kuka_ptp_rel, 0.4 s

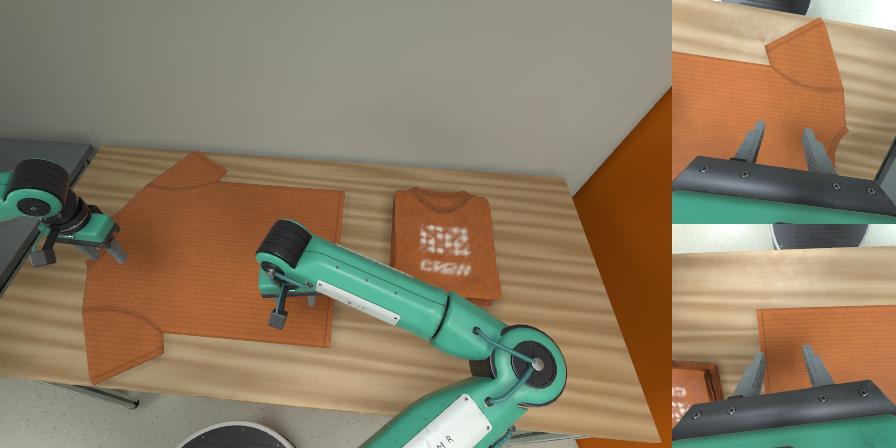R joints 99 54 -86 125 -79 96 -116, 455 -217 197, 0 0 -100, -15 99 0, 50. L joints 109 45 -93 114 108 -94 67, 499 177 241, -2 0 -100, 4 100 0, 50. Torso joints 562. Base. Camera 183 -317 884, 56 4 -83, 9 -100 1

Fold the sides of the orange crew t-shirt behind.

R: PTP_REL {A1 -4.69, A2 2.44, A3 -2.06, A4 1.55, A5 -5.46, A6 -3.03, A7 -11.04}
L: PTP_REL {A1 -3.30, A2 4.99, A3 -3.06, A4 9.90, A5 -3.38, A6 4.40, A7 1.53}
